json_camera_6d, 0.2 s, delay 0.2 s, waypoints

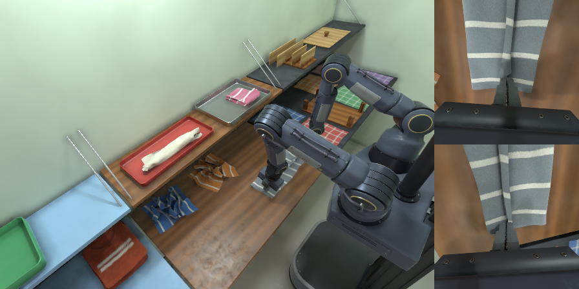R 465 50 1326, -5 61 79, -70 -58 41, 2. L 242 215 1184, -4 61 79, 70 58 -41, 2. Base. Camera 1013, -10 -72 -69
{"right": {"position": [0.465, 0.050, 1.326], "rotation": [-0.713, 0.533, -0.456, -0.700, -0.583, 0.413], "gripper": 0.002}, "left": {"position": [0.242, 0.215, 1.184], "rotation": [0.713, -0.534, 0.453, 0.699, 0.583, -0.414], "gripper": 0.002}, "base": [0.000, 0.000, 0.000]}

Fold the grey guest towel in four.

{"right": {"position": [0.467, 0.051, 1.323], "rotation": [-0.716, 0.530, -0.454, -0.696, -0.586, 0.415], "gripper": 0.022}, "left": {"position": [0.245, 0.217, 1.180], "rotation": [0.717, -0.531, 0.451, 0.695, 0.586, -0.415], "gripper": 0.022}, "base": [0.000, -0.001, 0.000]}
